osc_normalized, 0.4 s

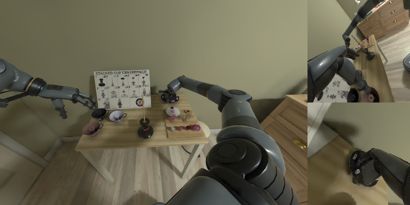R 640 -535 776, 2 -2 -100, 84 -54 3, 37, tips 16 20 124, 26 74 125, 6 74 125, -13 40 67. L 563 37 1004, -2 -14 -99, 19 97 -14, 96, tips 17 13 122, 29 -106 123, 6 -107 125, -13 -40 67. Base. Head -34 39. Camera 122 -48 1305, 65 -44 -62, -56 -83 0

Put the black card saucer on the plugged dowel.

[0.000, 0.000, 0.000, 0.000, 0.000, 0.000, 0.63, 0.003, 0.032, -0.006, 0.000, -0.029, -0.003, 0.000, -0.024, -0.003, 0.000, 0.000, -0.012, 0.000, 0.000, 0.000, 0.000, 0.000, 0.000, -1.00, 0.000, 0.000, 0.000, 0.000, 0.000, 0.000, 0.000, 0.000, 0.000, 0.000, 0.000, 0.000, 0.000, 0.000, 0.000, 0.000, 0.000]
